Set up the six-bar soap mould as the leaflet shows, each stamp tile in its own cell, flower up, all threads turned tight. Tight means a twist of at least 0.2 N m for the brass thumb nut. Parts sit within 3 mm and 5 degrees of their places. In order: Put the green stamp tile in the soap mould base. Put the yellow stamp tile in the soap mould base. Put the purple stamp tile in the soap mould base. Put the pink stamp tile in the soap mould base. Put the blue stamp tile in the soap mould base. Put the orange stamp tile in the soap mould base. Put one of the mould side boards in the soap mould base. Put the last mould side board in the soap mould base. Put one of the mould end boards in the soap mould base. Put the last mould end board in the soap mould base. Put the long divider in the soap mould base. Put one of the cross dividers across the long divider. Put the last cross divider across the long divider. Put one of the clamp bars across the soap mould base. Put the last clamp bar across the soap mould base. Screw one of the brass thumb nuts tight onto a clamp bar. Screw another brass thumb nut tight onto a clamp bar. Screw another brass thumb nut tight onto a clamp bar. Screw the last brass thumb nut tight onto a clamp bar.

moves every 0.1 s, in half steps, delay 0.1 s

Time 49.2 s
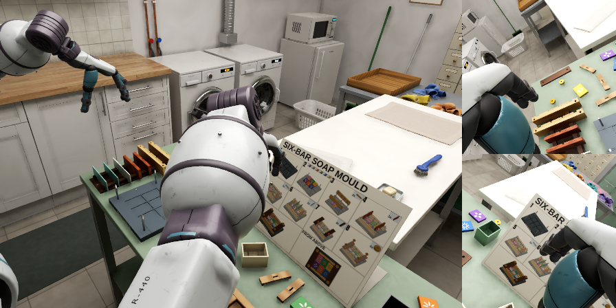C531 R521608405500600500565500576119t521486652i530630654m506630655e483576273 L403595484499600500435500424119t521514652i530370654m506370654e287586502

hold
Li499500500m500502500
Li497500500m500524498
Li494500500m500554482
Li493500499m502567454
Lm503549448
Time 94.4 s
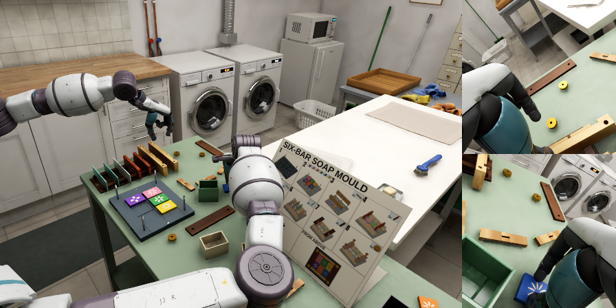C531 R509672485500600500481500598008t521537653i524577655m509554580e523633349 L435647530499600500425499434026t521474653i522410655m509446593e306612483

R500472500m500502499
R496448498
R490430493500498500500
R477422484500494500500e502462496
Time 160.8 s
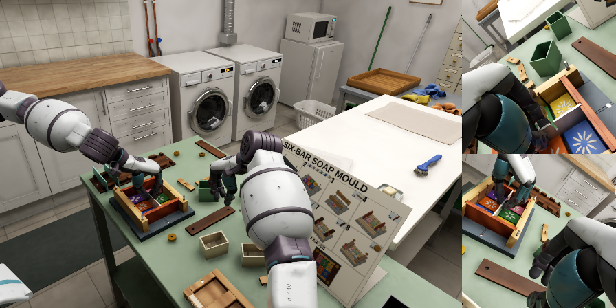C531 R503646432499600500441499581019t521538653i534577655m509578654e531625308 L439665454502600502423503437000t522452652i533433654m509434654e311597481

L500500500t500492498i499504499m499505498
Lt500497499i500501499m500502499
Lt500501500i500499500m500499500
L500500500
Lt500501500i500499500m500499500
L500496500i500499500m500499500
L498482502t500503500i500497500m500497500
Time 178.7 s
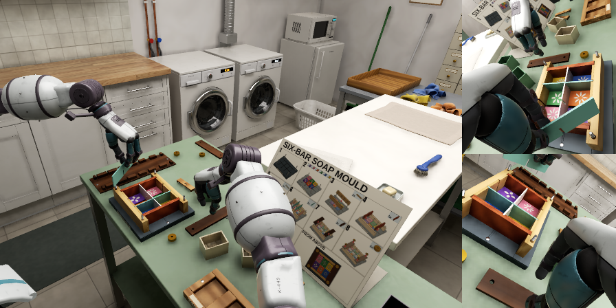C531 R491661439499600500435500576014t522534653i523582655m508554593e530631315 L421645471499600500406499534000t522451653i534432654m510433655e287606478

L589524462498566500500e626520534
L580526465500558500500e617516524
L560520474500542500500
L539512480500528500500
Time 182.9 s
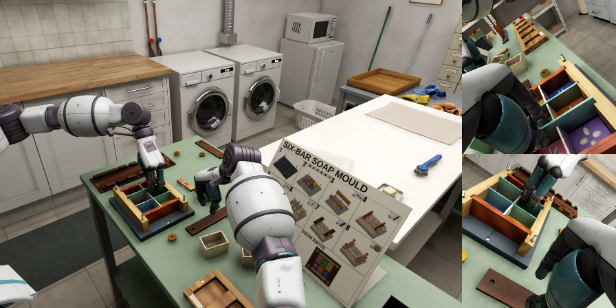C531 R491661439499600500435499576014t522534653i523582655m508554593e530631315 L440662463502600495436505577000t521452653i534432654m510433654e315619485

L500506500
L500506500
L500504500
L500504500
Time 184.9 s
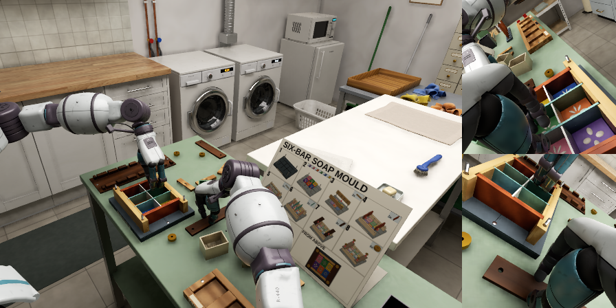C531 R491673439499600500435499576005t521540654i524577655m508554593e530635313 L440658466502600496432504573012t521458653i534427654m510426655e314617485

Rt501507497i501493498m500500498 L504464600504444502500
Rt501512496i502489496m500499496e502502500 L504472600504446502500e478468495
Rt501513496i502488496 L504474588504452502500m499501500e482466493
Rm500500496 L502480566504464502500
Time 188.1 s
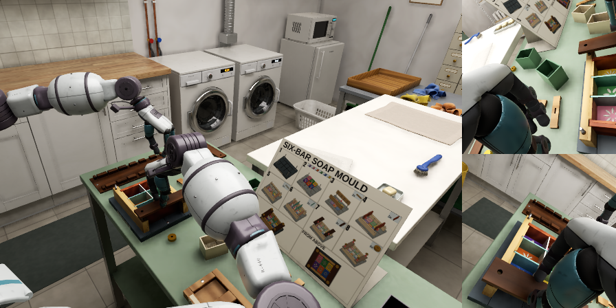C531 R454652434496600498436499577006t521540654i524577655m509556578e530625323 L441647497499600500403499524013t521459653i534426654m509426655e308606483

R500512500
R500510500
R500506500
R500502500
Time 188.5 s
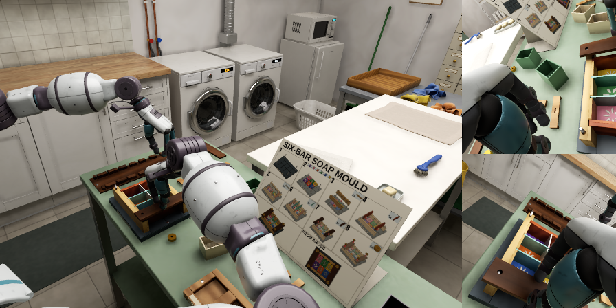C531 R454654434496600498436499577006t521540654i524577655m509556578e530626322 L441647497499600500403499524013t521459653i534426654m509426655e308606483

hold
hold
R500506500
R500510500
R500510502
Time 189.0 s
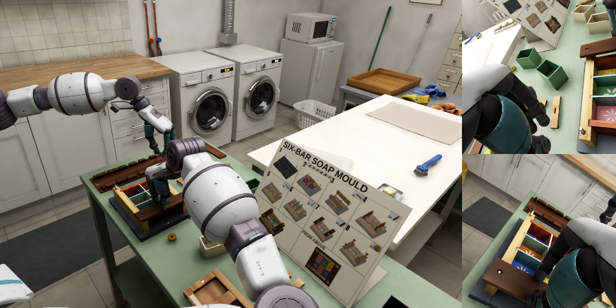C531 R454655434496600498436499577006t521540654i524577655m509556578e530626322 L441647497499600500403499524013t521459653i534426654m509426655e308606483

R498508502
R496504500
R498502496
R502500494
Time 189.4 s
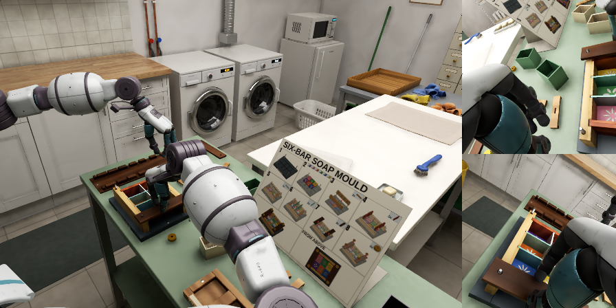C531 R454656434496600498436499577006t521540654i524577655m509556578e530627322 L441647497499600500403499524013t521459653i534426654m509426655e308606483

hold
R504500500
R504502502
R502502502
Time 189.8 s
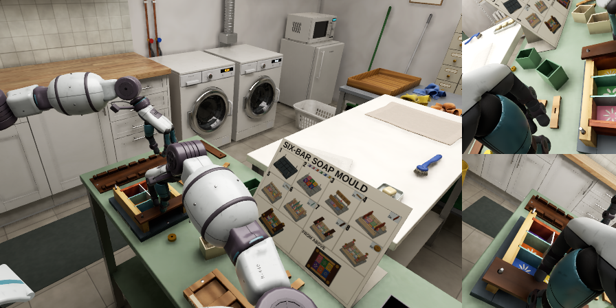C531 R454656433496600498436499577006t521541653i524578655m509556578e530627322 L441647497499600500403499524013t521459653i534426654m509426655e308606483

R500500504
R498500504
R496502502
R498504498
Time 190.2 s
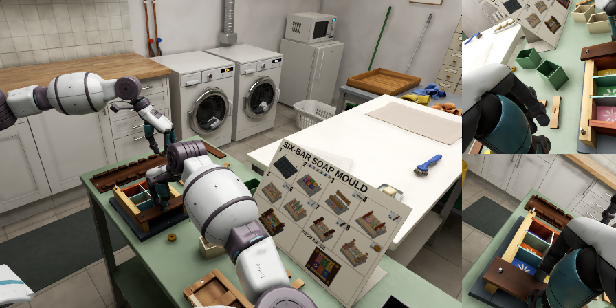C531 R454657434496600498436499577006t521541653i524578655m509556578e530628322 L441647497499600500403499524013t521459653i534426654m509426655e308606483

R502504496
hold
R500502500
hold
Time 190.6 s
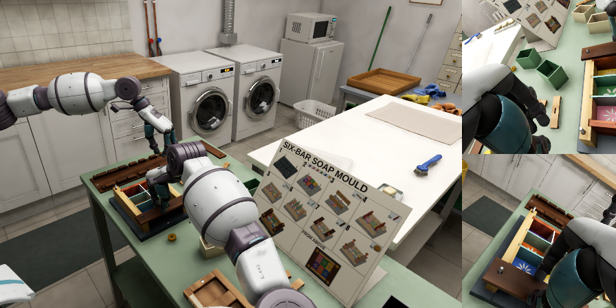C531 R454657434496600498437499577006t521541653i524577655m509556578e530628322 L441647497499600500403499524013t521459653i534426654m509426655e308606483

hold
Li500499500
Lt500506501i500491502m500503497
Lt499522503i498474504m499516482
Lt500537502i496459502m499522460
Lt501546498i493457497m499514450
Lt501535496i490471495m501505462
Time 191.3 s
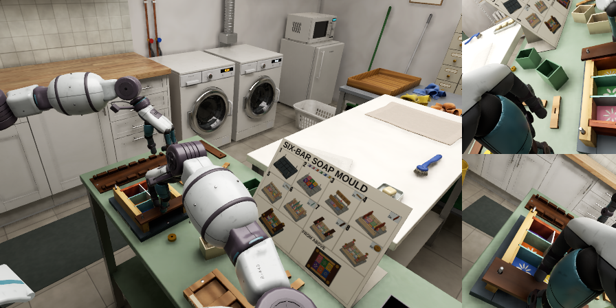C531 R454657434496600498436499577006t521541653i524577655m509556578e530628322 L441647497499600500403499524037t521478656i532401658m507442635e308606483

Li492485496m501500481
Lt500508498i495495498m501501493
Lm500499495
L502500502500498500500t500499500i499502500
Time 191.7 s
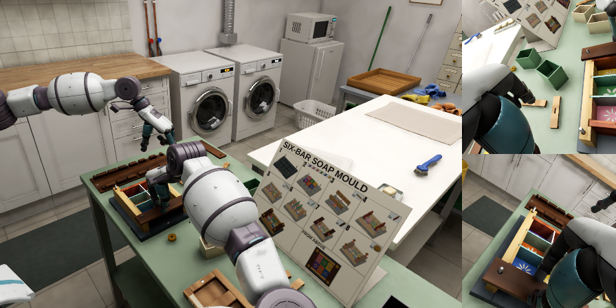C531 R454657434496600498436499577006t521541653i524577655m509556578e530628322 L441647497499600500403499524083t522513652i522372653m508447597e308606483

R500500500t502508498i501492498m500500502 L505502508500496500500t500495501i500506501
Rt501499499i500499499m500498508e500492498 L511504515500492500500t500492501i500508501
Rt501493500i499504500m500496510 L515506519500492500500t500490501i500507500
R500498500t501492500i499506500m500499510 L515504519500492500500t499490500i499506498
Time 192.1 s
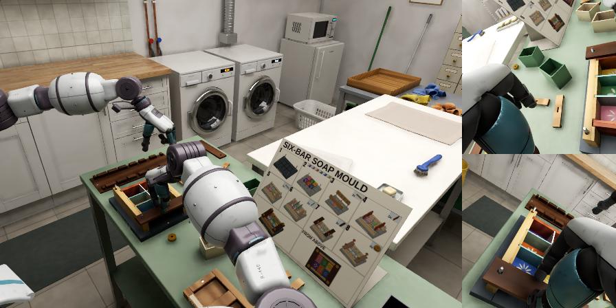C531 R454657434496600498436499577006t521540653i524577655m509556581e530627322 L442647498499600500402499521075t522509653i522382656m508446593e309606483

Rm500500506 L520506525500488500500t499489500i499505498
R500496500t500497500i500502500m500502504 L526508534500484500500t500489500i500505499e520494503
R504486500m500500503 L528510538500482498500t500489500i500507500e524488498
R512474503502504498500m500500502 L530510538502480498500t500489500i500510500e524494502
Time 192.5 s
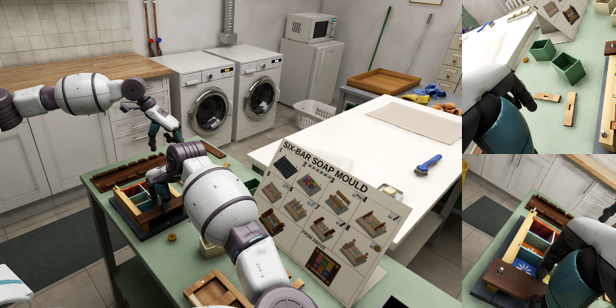C531 R454657434496600498436499577015t522533653i523583655m509554591e530627322 L447649504499600499401499512058t521495653i521388654m508446593e313605483

R526464506502510496500 L531512542502480500500t500489500i500511500e530500504
R538458506502512496500 L533508544502478500500t500490500i500511500e534496498
R536464506502510496500 L533512544502478500500t500491500i500511500e534492498
R528474504502508496500t500501500 L535512546502478498500t500491500i501511500e536496500
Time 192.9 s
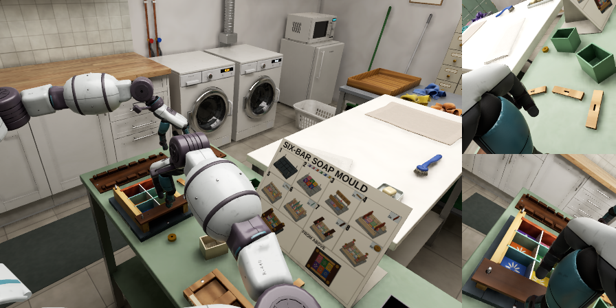C531 R459650435498600499441499581015t522533653i523583655m509554593e530623320 L454651513499600499400499496039t521482653i521401655m508446593e320604483

R516486503 L535510546502478498500t500491500i501511500e536496498
L533514546502478500500t500491500i501507500e540496499
L535512546502478500500t500492500i500505500e542494499
L535512546502478500500t500497500i500504500e544496495
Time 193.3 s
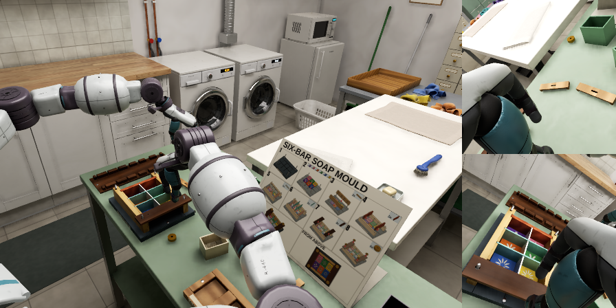C531 R463646435499600500444499583014t522534653i523583655m509554593e530622319 L462654525499600499403499478020t521470653i523414655m508446593e332603483

L535512546502478500500t500501500i500501500e545498493
L535512546502478498500t501497499i501505499m500500499e548502495
L535512546502476498500t500499500i500501500m501500500e551500493
L535514546502476500500t500497500i500502500e553500489
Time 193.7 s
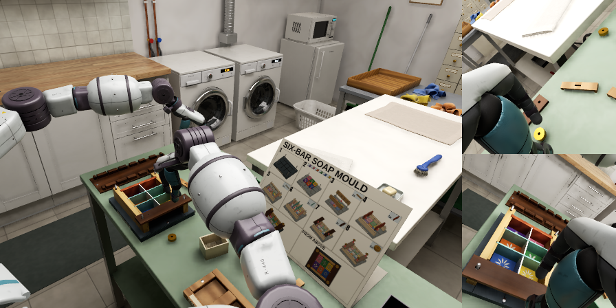C531 R463646435500600500444500583014t522534653i523583655m509554593e530621319 L470656535499600499408499462016t521468653i523418654m508446593e343603482

L535510546502478500500t500494499i500505499m500500497
L533510544502480500500t500499500i500500501m499500500
L531510542504480500500t500501500i500499500
L530510538504480500500m500500502
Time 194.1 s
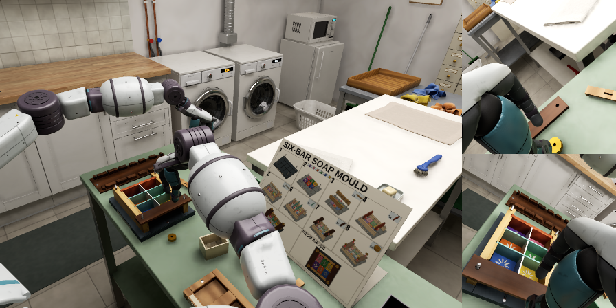C531 R463646435500600500444500583014t522534653i523583655m509554593e530622319 L477659545499600498415498447011t521464653i523419655m508446592e356605479

L530510536502482498500
L526510536502484498500
L520508529502486500500
L517504521502490500500
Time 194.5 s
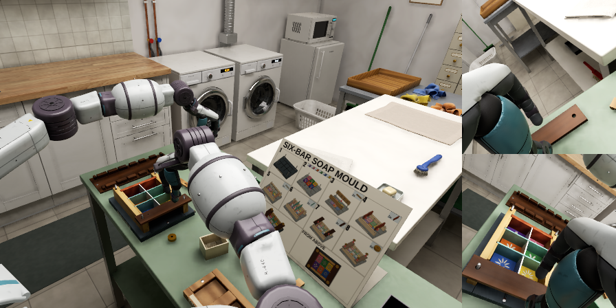C531 R463646435500600500444500583014t522534653i523583655m509554593e530622319 L482661552500600499422499438014t521466653i523418654m509446593e365608476

L515504517502492500500
L513504515502492500500
L507502510
hold
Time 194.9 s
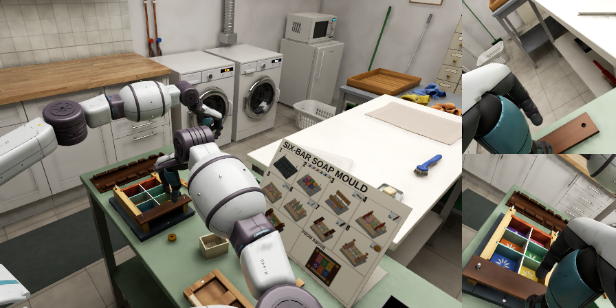C531 R463646435500600500444499583014t522534653i523583655m509554593e530622319 L486662556500600499427499432014t521466653i523418654m509446593e374610472

hold
hold
hold
L500526500e498502502
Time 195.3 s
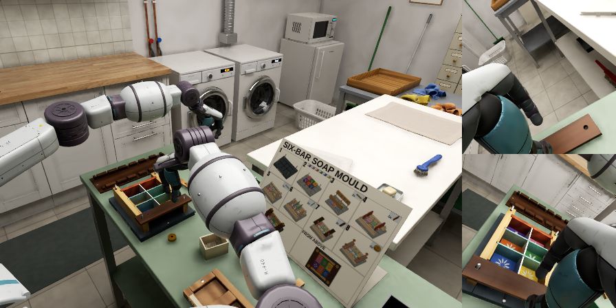C531 R463646435499600500444499583014t522534653i523583655m509554593e530622319 L486662556500600499427499432014t521466653i523418654m509446593e374610473

L500550500
L500558500
L500552500t500498500
L502532500t500495500i500503500
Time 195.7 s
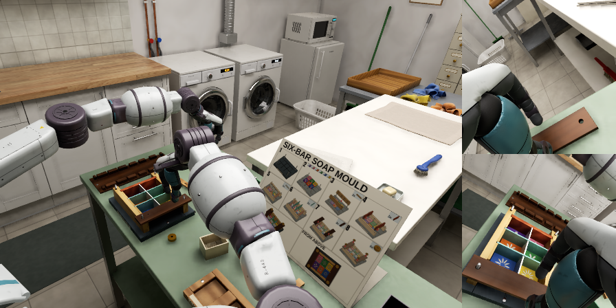C531 R463646435499600500444499583014t522534653i523583655m509554593e530622319 L486671556500600500427499432014t521466653i523418654m509446593e373614474

L500510500
L500500498t500496500i500503500
Lt500496500i500504500
hold
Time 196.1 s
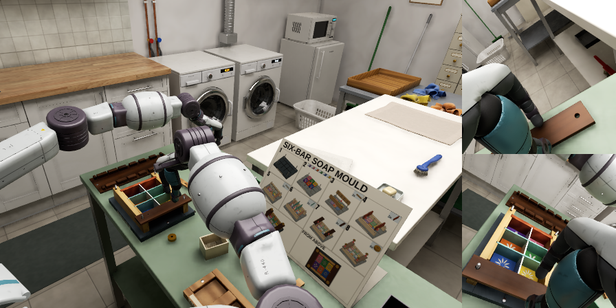C531 R463646435499600500444499583014t522534653i523583655m509554593e530621319 L486674556500600500427500432008t521462653i523421654m509446593e373615474

Lt500496500i501504500
Lt500501500i500501500
Lt500496499i500504499m500500499
Lt500492497i501508497m500501496
Lt501489497i502511497
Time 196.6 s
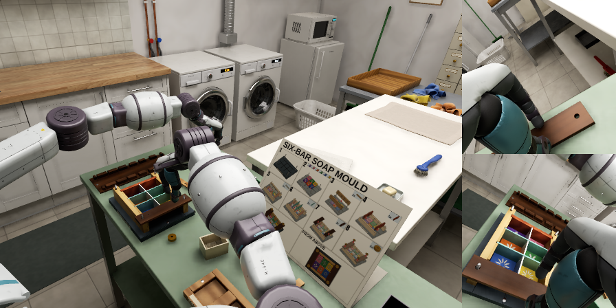C531 R463646435499600500444499583014t522534653i523583655m509554593e530621319 L486674556500600500427500432005t521460653i523422655m509446592e373615474

L500498500m500500496
L498482498500502500500m500500496
L493460490500506500500m500500496
L472442466500518500500m500500496e435454520
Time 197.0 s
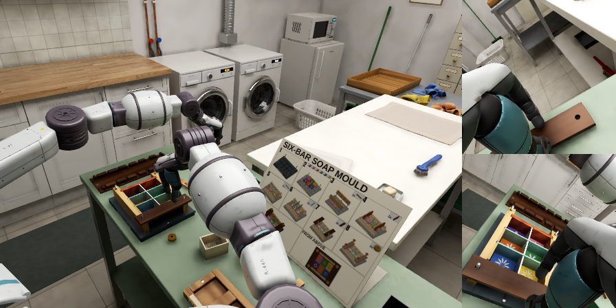C531 R463646435499600500444499583014t522534653i523583655m509554593e530622319 L485670555500600500425500433005t521460653i524423655m509446586e371613474

L452436439500532500500m500500496
L435440420500542500500
L430446409498548500500m500500496
L430450405496550500500e388484521
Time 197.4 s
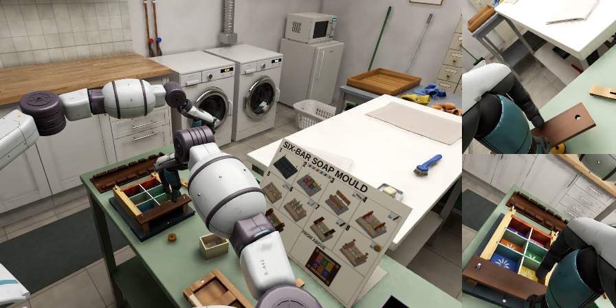C531 R463646435499600500444499583014t522534653i523583655m509554593e530622319 L473657539500600502409501458005t521460653i524423655m509446582e346604481

L430452403496550502500e401488514
L428456401496552502500m500499498e409502510
L426462401494554502500e417510509
L422474401494554502500e424514505
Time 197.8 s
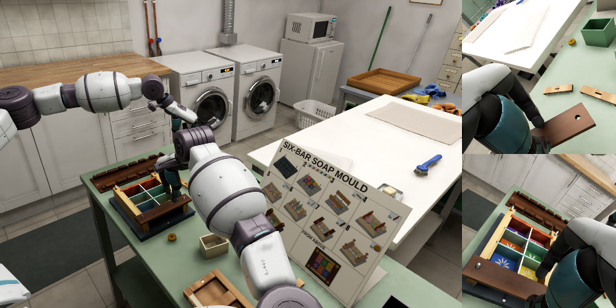C531 R463646435499600500444499583014t522534653i523583655m509554593e530622319 L459649521500600502401500490005t521460653i524423655m509445579e329603483

L422482399496554502500e426516501
L424492397496554502500e434518500
L424500397496556502500e442520498
L424508397496556504500e450528499
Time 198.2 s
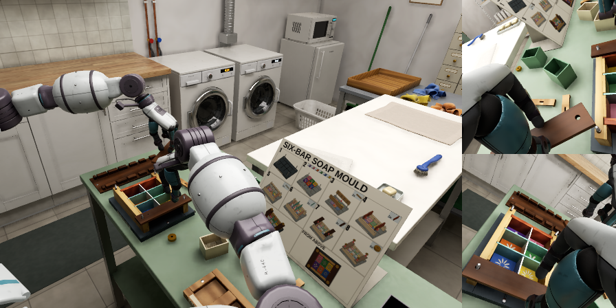C531 R463646435499600500444499583014t522534653i523583655m509554593e530622319 L443646498501600502405500530006t521460653i524423655m509445579e312605483

L424512399496554504500e452524497
L428516403494550504500e462526498
L435512414496546502500e466518496
L450510433496536502500
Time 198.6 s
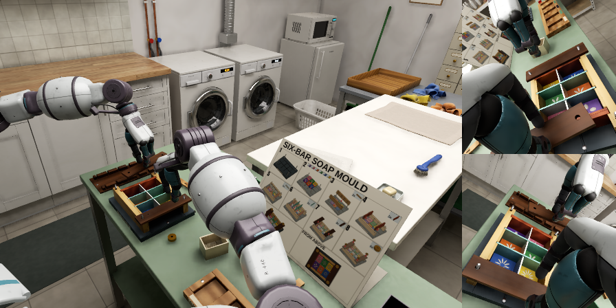C531 R463646435499600500444499583014t522534653i523583655m509554593e530622319 L427648477500600502423499564006t521460653i524423655m509445579e301611482

L467506456496524502500
L485506479496514504500
L496504494
L502502500498500502500
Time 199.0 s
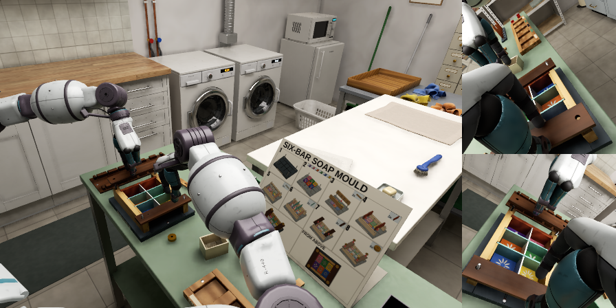C531 R463646435499600500444499583014t522534653i523583655m509554593e530621319 L420649469500600501434500575006t521460653i524423655m509445579e297613482

L500500500
hold
L500506500498498502500
L500510502496494502500
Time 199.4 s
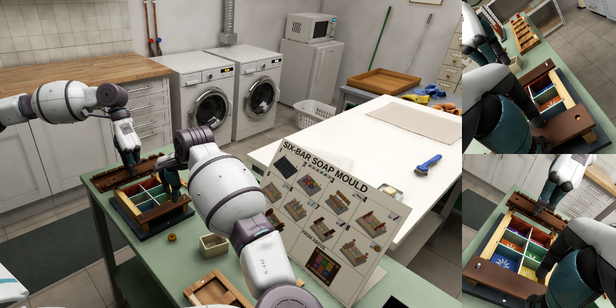C531 R463646435499600500444499583014t522534653i523583655m509554593e530621319 L420650469499600500433500575006t521460653i524423655m509445579e297613482

L500512502
L498512500
L500512500
L500512500
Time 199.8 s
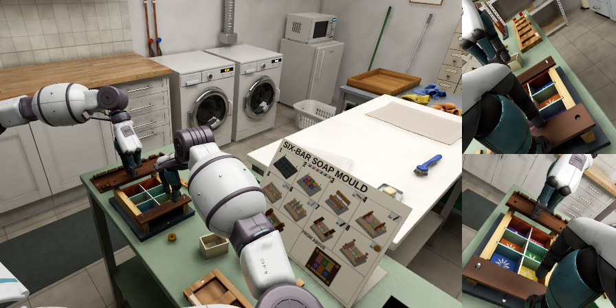C531 R463646435499600500444499583014t522534653i523583655m509554593e530621319 L420652469499600498432501573006t521460653i524423655m509445579e297615482

L500512500
L500512500
hold
L500502500
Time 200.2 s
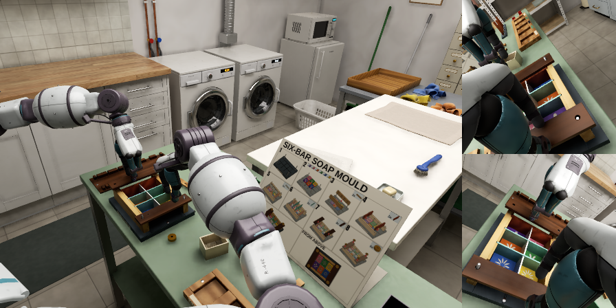C531 R463646435499600500444499583014t522534653i523583655m509554593e530621319 L420655469499600498432501573006t521460653i524423655m509445579e296616482

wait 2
L500504500
L500510500
L502510498
L502508498
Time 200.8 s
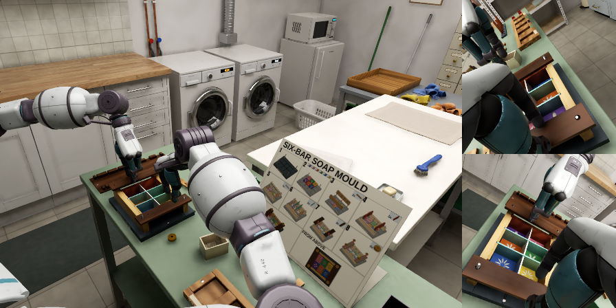C531 R463646435499600500444499583014t522534653i523583655m509554593e530621319 L420656469499600498432500573006t521460653i524423655m509445579e296617482

L502504500
L502502504
L500500504
L496500502
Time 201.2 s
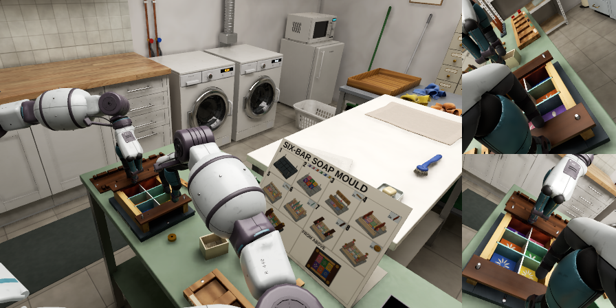C531 R463646435499600500444499583014t522534653i523583655m509554593e530621319 L421657469499600498432500573006t521460653i524423655m509445579e297617482

L494500500
hold
L498502498
L500502496
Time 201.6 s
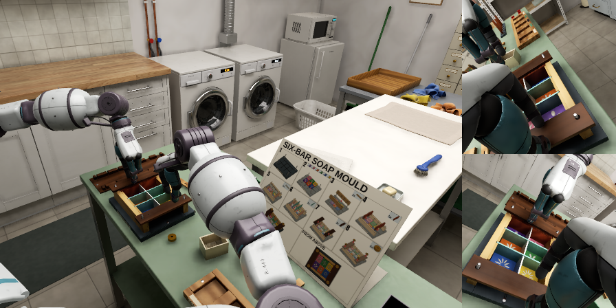C531 R463646435499600500444499583014t522534653i523583655m509554593e530621319 L420657469499600498432501573005t521459653i524422655m509445579e296617482

L502502496e502494500
L504500496e502492500
L502500500
L498504502
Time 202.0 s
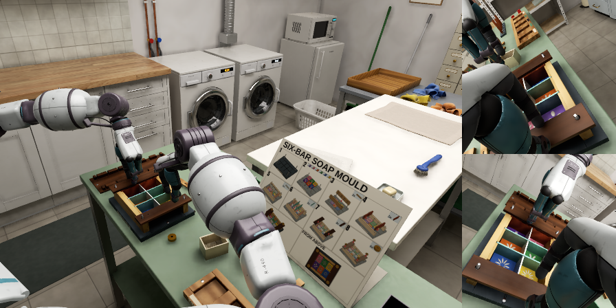C531 R463646435499600500444499583014t522534653i523583655m509554593e530621319 L420657469499600498432501573005t521460653i524423655m509445579e296617482

hold
hold
hold
Rt499495501i500507502m499500505
Rt499481503i502521503m499503523
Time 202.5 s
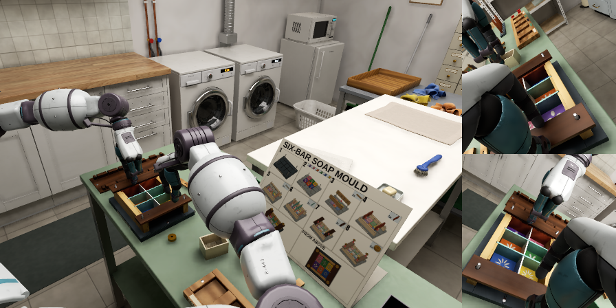C531 R463646435499600500444499583014t522534653i523583655m509554593e530621319 L420658469499600498432501573005t521460653i524423655m509445579e296617482

Rt500469502i505533501m498528550
Rt500460497i509534498m500567554
Rt501469496i507526496m501565536
Ri506515497m503544511
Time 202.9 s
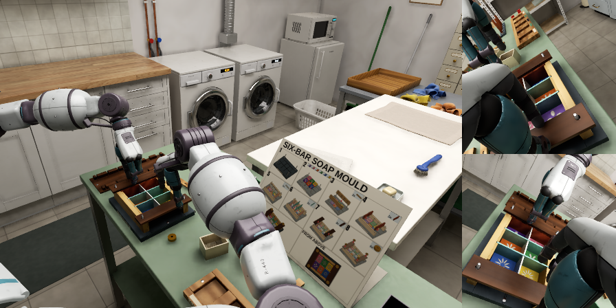C531 R463646435499600500444499583089t521498654i530620656m507596651e530621319 L420658469499600498432501573005t521460653i524423655m509445579e296617482

Rm502521500
hold
hold
R501502514500504500500t500501500i500498500m500497500 Lm500499500
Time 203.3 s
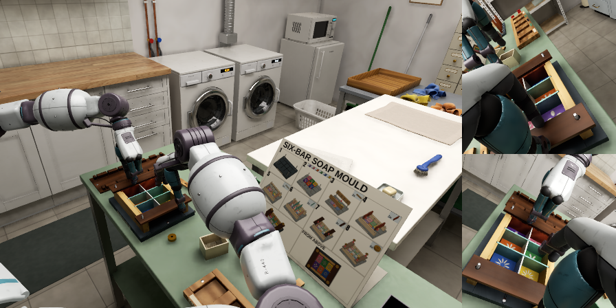C531 R463646435499600500444499583119t522486652i534630654m509629654e530621319 L420658469499600498432501573005t521460653i524423655m509445579e296617482

R504504528500508500500t500505501i500495501m500492500 L500500500t501493498i501507498m500500502
R507506543500508500500t500508501i500492500m500489500 Lt501501499i500500499m500501509
R509506553500510500500t500510501i500491500m500489500 Lt501506500i499495500m500501508
R510508563500514500500t499511500i500490500m500489500e493496544 L500498500t501507500i499494500m500500511
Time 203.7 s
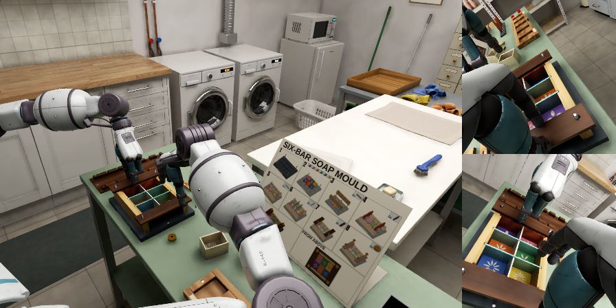C531 R465647444499600500449500586105t522494653i534621654m509618654e529621326 L420658469499600498432500573007t521461653i524422654m509446586e296617482

R512508569500514500500t499511500i500490500m500489500e491490548 L498496500
R513508577502516498500t499511500i500489500m500489500 L490486495500494500500t500503500m500501504
R513510583502518498500t500511500i500489500m500489500 L477476488500484500500m500500502
R513510585502518498500t500511500i500489500m500489500 L446470474502466500500i500501500
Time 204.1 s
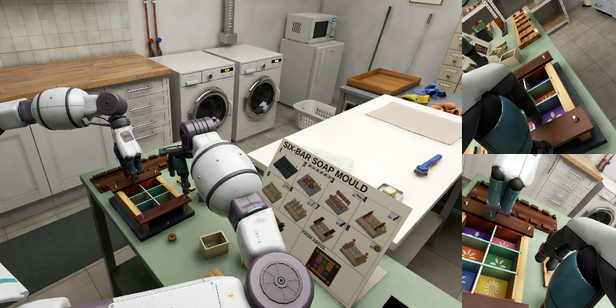C531 R468649460499600499460500592078t521508653i534608654m509605654e526620338 L418655468499600498428500569015t522466653i523417655m509446592e292615481

R513508583502518498500t500511500i500489500m500488500 L418470461502450498500
R511506583502518498500t500511500i500489500m500488500e480490557 L409468454502444498500e367482445
R511506583502518498500t500510500i500489500m500489500 L413472456500446498500e381486442
R515508583502518498500t500509500i500489500m500490500 L434478466500458498500e411496452
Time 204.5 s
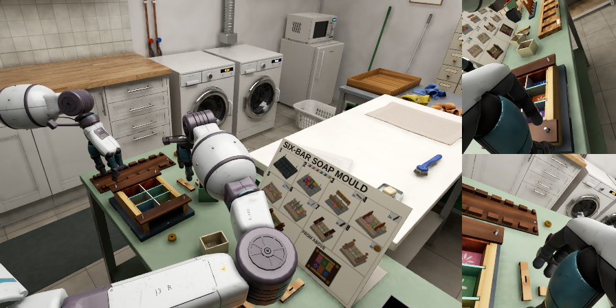C531 R470651476499600499471500596054t521519653i534596654m509592654e523619348 L402649460499600500409499540015t522467653i523417655m509446593e273613474

R517514585502518500500t500509500i500489500m500495500 L457488477500472500500e440498466
R516512587502518500500t500509500i500496500m500496500 L481494491500486500500
R517512585502518498500t500503500i500496500 L494498498
R515508585502518498500t500503500
